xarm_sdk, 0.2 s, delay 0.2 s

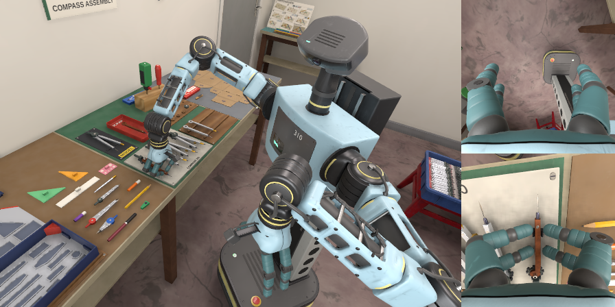R 463 -252 -1, 0 0 -100, 82 57 0, 12, tips 19 -14 109, 19 14 109, -19 14 109, -19 -14 109. L 369 290 224, 1 0 -100, 0 -100 0, 112, tips 19 66 131, 19 -66 131, -19 -66 131, -19 66 131. Base. Camera 597 520 731, -37 -69 -62, -91 39 11
right.set_servo_cartesian([462.9, -251.9, -1.3, -179.8, -0.1, 124.6])
right.set_gripper_position(92)
right.move_thumb(18.6, -14.0, 109.0)
right.move_index(18.6, 14.2, 108.8)
right.move_middle(-18.6, 13.9, 109.3)
right.move_ring(-18.6, -14.1, 109.2)
left.set_servo_cartesian([369.0, 290.1, 224.0, 179.9, -0.3, -0.1])
left.set_gripper_position(850)
left.move_thumb(18.6, 66.1, 131.1)
left.move_index(18.6, -66.4, 131.0)
left.move_middle(-18.6, -66.1, 131.0)
left.move_ring(-18.6, 66.1, 131.0)
base.move(0.0, 0.0, 0.0)

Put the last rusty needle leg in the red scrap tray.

right.set_servo_cartesian([462.9, -252.0, -1.2, -179.8, -0.1, 124.6])
right.set_gripper_position(0)
right.move_thumb(18.6, -8.0, 107.5)
right.move_index(18.6, 7.1, 107.2)
right.move_middle(-18.6, 6.4, 106.9)
right.move_ring(-18.6, -6.5, 106.8)
left.set_servo_cartesian([369.2, 290.3, 223.9, 180.0, -0.3, -0.1])
left.move_index(18.6, -66.1, 131.0)
